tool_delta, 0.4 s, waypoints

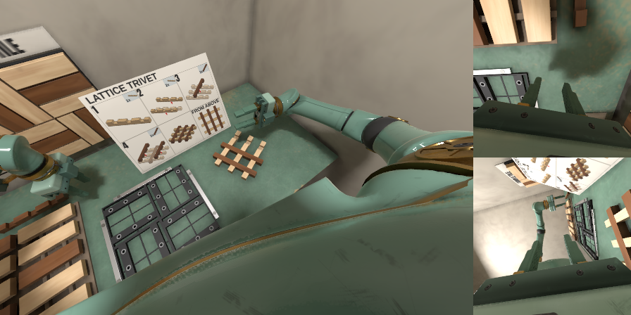R 6 390 370, -90 0 -43, 1 100 -1, 46. L -499 493 177, 0 100 0, -34 1 94, 42. Base. Camera 568, 0 86 50, 100 0 0

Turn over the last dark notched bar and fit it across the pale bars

R500500500 L661510502500500467500 B500500500
